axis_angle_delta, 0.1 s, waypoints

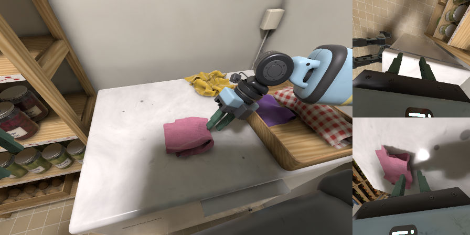R 452 -213 40, 2 48 -88, -1 -88 -48, 31. L 419 262 131, 0 0 -100, 100 -1 0, 44. Base. Camera 212 -21 390, 65 -18 -74, -26 -96 0

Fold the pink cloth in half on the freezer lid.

right position: 0.0 -0.8 1.9; rotation: -1.00 0.04 0.01 4.4; gripper: 3.2
left position: 0.0 -0.1 0.0
base: 0.0 0.0 0.0
